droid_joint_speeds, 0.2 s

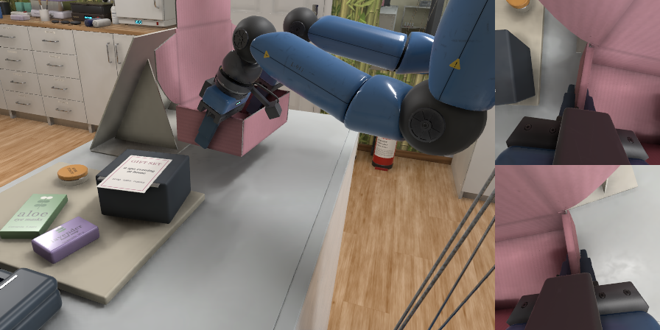R joints -24 19 82 -5 -74 10, 609 4 82, 44 11 -89, 24 -97 0, 13. L joints -3 4 103 -7 -80 16, 554 222 82, 44 11 -89, 24 -97 0, 13. Torso joints 823. Base. Camera 19 720 381, 58 -68 -44, -75 -66 3

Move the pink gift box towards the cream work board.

[0.00, -0.01, -0.04, 0.00, 0.05, 0.01, 0.96, 0.00, -0.02, -0.03, 0.00, 0.05, 0.01, 0.96, -0.089, 0.000, 0.000, 0.00]
